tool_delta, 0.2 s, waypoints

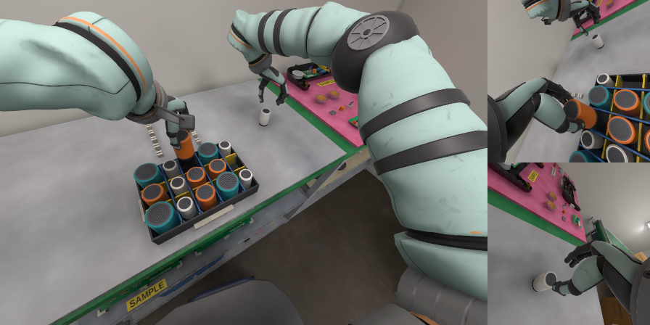R 113 299 493, 0 100 0, 100 0 2, 42, tips 13 12 105, 18 66 105, 4 67 105. L -115 260 261, 0 100 0, -7 0 -100, 37, tips 13 -12 105, 18 -61 105, 4 -63 105. Base. Head -17 38. Camera 412, 7 80 60, 100 -8 0

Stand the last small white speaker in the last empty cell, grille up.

R500499517500500500499t500502500i500499500m500499500 L501499518500498500485t501480496i499511497m500506498 B500500500
